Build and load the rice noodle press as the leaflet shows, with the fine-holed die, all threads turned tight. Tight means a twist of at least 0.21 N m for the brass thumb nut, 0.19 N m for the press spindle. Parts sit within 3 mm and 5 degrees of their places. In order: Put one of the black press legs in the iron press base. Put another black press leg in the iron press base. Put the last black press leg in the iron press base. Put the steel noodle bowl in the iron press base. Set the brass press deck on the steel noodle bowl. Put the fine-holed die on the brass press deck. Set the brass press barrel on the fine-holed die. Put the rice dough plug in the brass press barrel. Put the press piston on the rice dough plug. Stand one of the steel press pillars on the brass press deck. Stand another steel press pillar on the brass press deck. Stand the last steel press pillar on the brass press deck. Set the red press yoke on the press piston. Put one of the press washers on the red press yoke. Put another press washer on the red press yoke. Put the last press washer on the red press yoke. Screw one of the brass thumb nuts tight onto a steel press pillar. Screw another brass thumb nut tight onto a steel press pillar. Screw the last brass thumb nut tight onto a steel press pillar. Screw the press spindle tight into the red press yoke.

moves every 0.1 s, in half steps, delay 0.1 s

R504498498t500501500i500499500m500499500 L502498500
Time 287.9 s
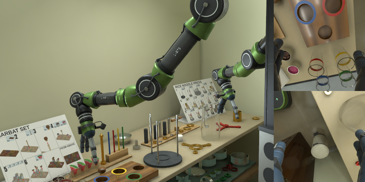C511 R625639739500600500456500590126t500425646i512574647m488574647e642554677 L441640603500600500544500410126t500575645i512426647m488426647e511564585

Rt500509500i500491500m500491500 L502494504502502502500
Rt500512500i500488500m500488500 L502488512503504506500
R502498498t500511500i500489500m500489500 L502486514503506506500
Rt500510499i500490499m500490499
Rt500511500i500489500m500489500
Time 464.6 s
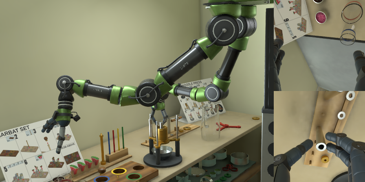C511 R526660777505600498591495460023t500479645i512519647m488519647e603600712 L404617594451587507551535421126t500575645i512426647m488426647e508572595

Rt500504500i500495500m500494499
Rt500504500i500495500m500494499
Rt500504500i500495500m500494500
Rt500504500i500495500m500495500
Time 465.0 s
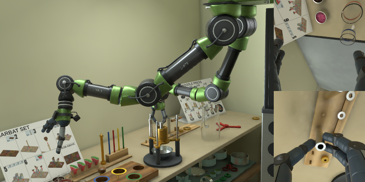C511 R526660777505600498591495460011t500485645i512513647m488512646e603600712 L404617594451587507551535421126t500575645i512426647m488426647e508572595

Rt500499500i500495500m500501500
Rt500502499i500498499m500498499
Rt500507497i500496497m500494497
Rt500509497i500496498
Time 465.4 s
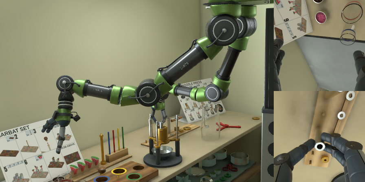C511 R526660777505600498591495460009t500485645i512511647m488511647e603600712 L404617594451587507551535421126t500575645i512426647m488426647e508572595

Ri500495498m500494498
hold
Rt500506498
hold
hold
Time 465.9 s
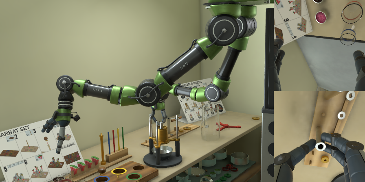C511 R526660777505600498591495460007t500487645i512511646m488510647e603600712 L404617594451587507551535421126t500575645i512426647m488426647e508572595

R502484500
R502468498
R501446494500496500500
R502432482500490500500
R500418452500482500500
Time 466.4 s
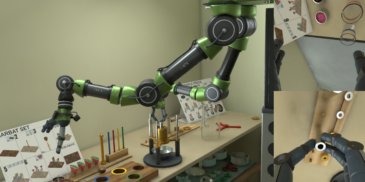C511 R526657777505600499592495460007t500487645i512511646m488510647e603600712 L404617594451587507551535421126t500575645i512426647m488426647e508572595

R498412420500472500500t500508497i500493498m500492497
R493406386500466500500t500509496i500493497
R493406364498462500500i500492497m500491497
R491406350498462500500
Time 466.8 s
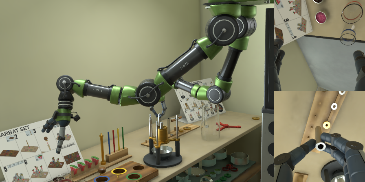C511 R525643767505600500596495472007t500487645i512511647m488510647e605602707 L404617594451587507551535421126t500575645i512426647m488426647e508572595

R492410346498460500500
R492412344498462498500
R492414342498462498500
R492416342498462498500
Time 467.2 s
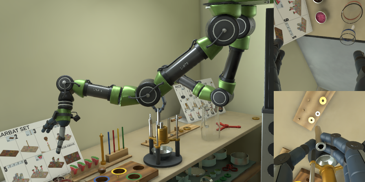C511 R523628742504600501600496494006t500487645i512511646m488510647e608604700 L404617594452587507551535421126t500575645i512426647m488426647e508572595

R492416342498462500500
R490416340498462500500
R490418340498462500500
R491420338498460498500
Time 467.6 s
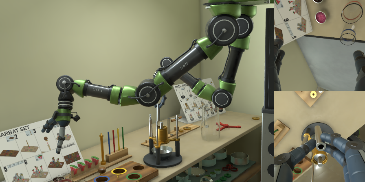C511 R522615717504600502599496515006t500487645i512511646m488510647e607604695 L404618594451587507551535421126t500575645i512426647m488426647e508572595

R491422338498460498500
R492426340498460500500
R492432346498460500500
R494446360498462500500
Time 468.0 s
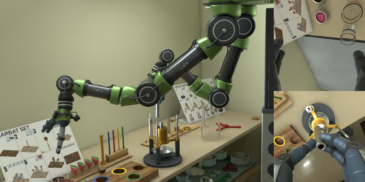C511 R520602691504600503593495536006t500487645i512511646m488510647e599602690 L404618594451587507551535421126t500575645i512426647m488426647e508572595

R495462380498464500500
R497488414498470500500
R499508448498478500500
R501514476
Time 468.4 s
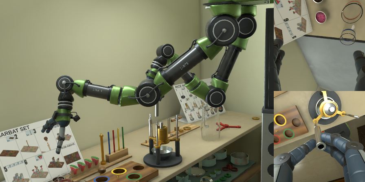C511 R518596670504600504584495554006t500487645i512511646m488510647e593600684 L404618594452587508551535422126t500575645i512426647m488426647e508572595

hold
hold
hold
hold
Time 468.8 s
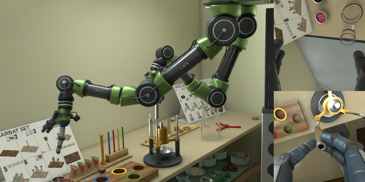C511 R518598667503600503581496559006t500487645i512511646m488510647e593600683 L404618594451587507551535421126t500575645i512426647m488426647e508572595

R502500502500500498500
R501502506
R499506510501500496500
R498506512501500496500
R497506510501500494500
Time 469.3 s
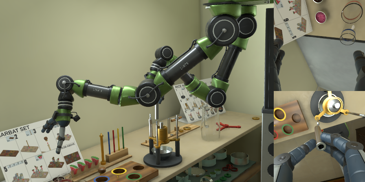C511 R518598667505600503581494559006t500487645i512511646m488510647e593600684 L404618594452587508551535421126t500575645i512426647m488426647e508572595

R497506508
R499508506
R502510504m500491496
R504512501
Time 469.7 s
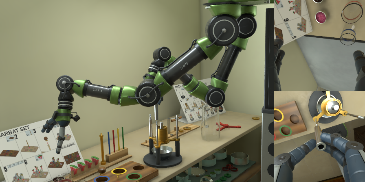C511 R517600669507600504581492559006t500487645i512511646m488510647e592599684 L404618594452587508551535421126t500575645i512426647m488426647e508572595

R504514501
R504514501
R502514502
R502512502
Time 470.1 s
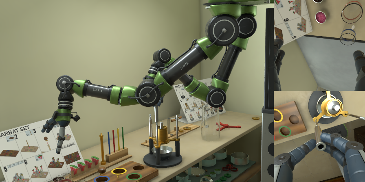C511 R517602669507600504581492559006t500487645i512510646m488510647e594600684 L404618594451587508551535421126t500575645i512426647m488426647e508572595

hold
hold
hold
hold
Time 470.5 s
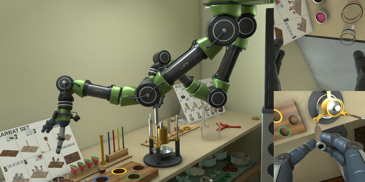C511 R517604669507600504581492559006t500487645i512511646m488510647e595600684 L404618594452587508551535421126t500575645i512426647m488426647e508572595

R504506499
R504514499
R504524501
R504530501
R504544501
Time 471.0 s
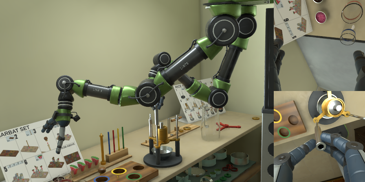C511 R517607669507600504581492559006t500487645i512510646m488510647e596601684 L404618594452587508551535421126t500575645i512426647m488426647e508572595

R502558502
R502570502
R504578501
R504582501
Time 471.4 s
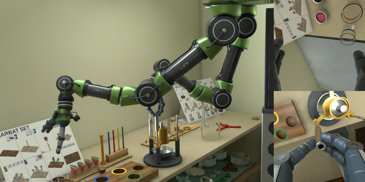C511 R517616669508600504581492559006t500487645i512510646m488510647e600603685 L404618594452587508551535421126t500575645i512426647m488426647e508572595

R504582501
R504572501
R504560501
R502542502
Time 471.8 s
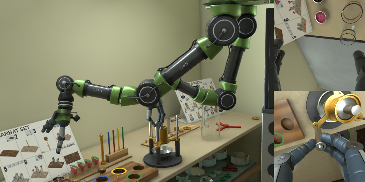C511 R517629669508600504581492559006t500487645i512510646m488510647e607604686 L404618594452587508551535421126t500575645i512426647m488426647e508572595

R502530500
hold
hold
R504500501
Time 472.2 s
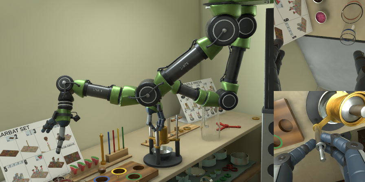C511 R517634669507600504581492559006t500487645i512510646m488510647e609605686 L404618594452587508551535421126t500575645i512426647m488426647e508572595

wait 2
Rt500504499i500496499m500495498
Rt500500501i500499500m500499500
Rt500499500i500502500m500502500
Rt500498500i500503500m500503500
Rt500497499i500504500m500504500
Rt500494500i500508500m500509500
